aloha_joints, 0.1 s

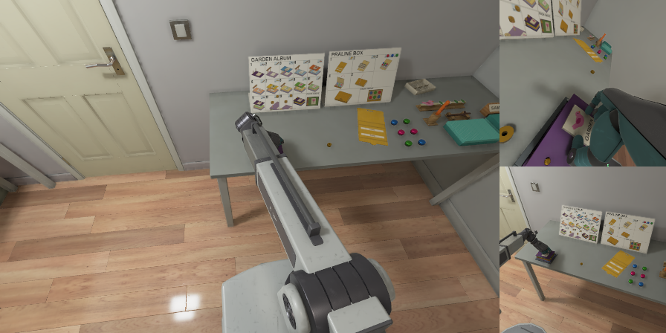R joints -9 76 156 -37 -83 108, 683 -15 46, 5 0 -100, -1 -100 0, 20, tips 17 20 106, 17 78 105, 7 33 70, -8 29 64, -17 31 57. Torso joints 675. Base. Camera 26 162 864, 57 -7 -82, -12 -99 0
[-0.157, 1.333, 0.156, -0.652, -1.445, 1.876, 0.21, 0.017, 0.020, 0.106, 0.017, 0.078, 0.105, 0.007, 0.033, 0.070, -0.008, 0.029, 0.064, -0.017, 0.031, 0.057, 0.675, 0.000, 0.000, 0.000]

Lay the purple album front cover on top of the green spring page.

[-0.157, 1.333, 0.156, -0.652, -1.445, 1.876, 0.05, 0.016, 0.022, 0.106, 0.017, 0.076, 0.105, 0.007, 0.033, 0.070, -0.008, 0.029, 0.064, -0.017, 0.031, 0.058, 0.675, 0.000, 0.000, 0.000]
